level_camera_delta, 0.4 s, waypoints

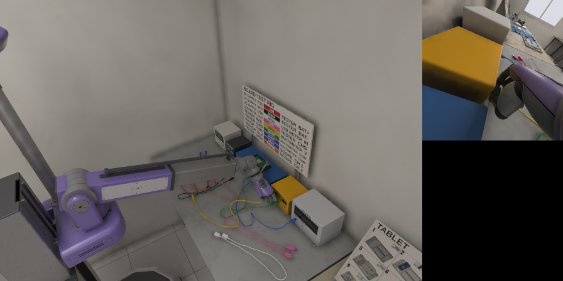R 192 1069 953, 27 96 9, 32 0 -95, 0, tips 18 51 91, 19 56 104, 7 33 75, -8 28 69, -17 31 61. Base. Camera 1098, -7 57 82, 99 12 0

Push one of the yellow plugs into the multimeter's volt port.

R497501501500500500505t499479513i499508501m499504511r499502508l499502509 B500500500
